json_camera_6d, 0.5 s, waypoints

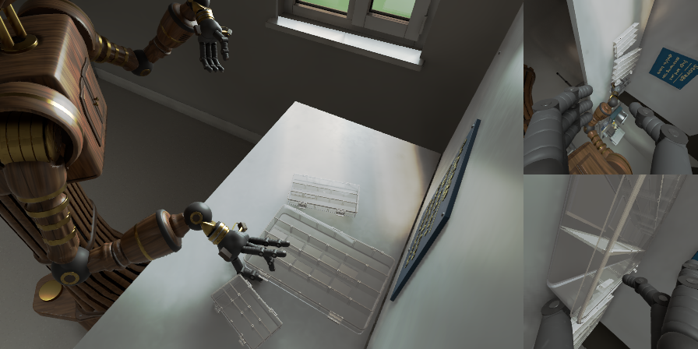R 6 263 984, 76 65 5, 59 -66 -46, 34, tips 0 -27 145, 23 100 131, 0 25 147, -23 100 131. L -140 -375 1211, 33 94 -10, 55 -28 -79, 54, tips 0 37 145, 23 -35 146, 0 -35 146, -23 -35 146. Camera 945, 0 -67 -75
{"right": {"position": [0.006, 0.263, 0.984], "rotation": [0.265, -0.385, 0.884, 0.594, -0.657, -0.464], "gripper": 0.034, "thumb": [0.000, -0.027, 0.145], "index": [0.023, 0.100, 0.131], "middle": [0.000, 0.025, 0.147], "ring": [-0.023, 0.100, 0.131]}, "left": {"position": [-0.140, -0.375, 1.211], "rotation": [0.768, -0.200, 0.609, 0.552, -0.277, -0.787], "gripper": 0.054, "thumb": [0.000, 0.037, 0.145], "index": [0.023, -0.035, 0.146], "middle": [0.000, -0.035, 0.146], "ring": [-0.023, -0.035, 0.146]}}

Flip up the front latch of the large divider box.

{"right": {"position": [0.006, 0.264, 0.985], "rotation": [0.263, -0.362, 0.895, 0.599, -0.666, -0.445], "gripper": 0.016, "thumb": [0.000, -0.008, 0.138], "index": [0.023, 0.100, 0.132], "middle": [0.000, -0.005, 0.134], "ring": [-0.023, 0.100, 0.132]}, "left": {"position": [-0.140, -0.375, 1.211], "rotation": [0.769, -0.202, 0.607, 0.550, -0.277, -0.788], "gripper": 0.053, "thumb": [0.000, 0.037, 0.145], "index": [0.023, -0.036, 0.147], "middle": [0.000, -0.036, 0.147], "ring": [-0.023, -0.036, 0.147]}}
